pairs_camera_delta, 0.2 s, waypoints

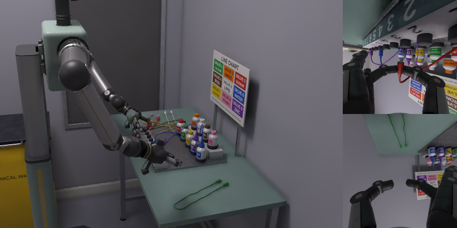R 21 184 1544, 73 27 62, -54 -33 78, 24, tips 0 -22 129, 23 99 132, 0 20 131, -23 102 129. L -127 79 2085, 74 61 -28, 54 -30 79, 6, tips 0 14 129, 23 -77 145, 0 -10 131, -23 -77 146. Base. Camera 993, 3 -92 -39

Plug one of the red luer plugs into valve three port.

R: position x=+0 y=+0 z=+0 rotation rx=-0.1 ry=+0.0 rz=+0.0 grip=-1 thumb thumb_x=+0 thumb_y=+0 thumb_z=+0 index index_x=+0 index_y=+4 index_z=-4 middle middle_x=+0 middle_y=+0 middle_z=+0 ring ring_x=+0 ring_y=-1 ring_z=+0 | L: position x=+5 y=+5 z=+2 rotation rx=-0.8 ry=+0.7 rz=-1.7 grip=-6 thumb thumb_x=+0 thumb_y=-7 thumb_z=-4 index index_x=+0 index_y=+0 index_z=+0 middle middle_x=+0 middle_y=+13 middle_z=-8 ring ring_x=+0 ring_y=+0 ring_z=+0 | base forward=+0 left=+0 turn_left=+0.0
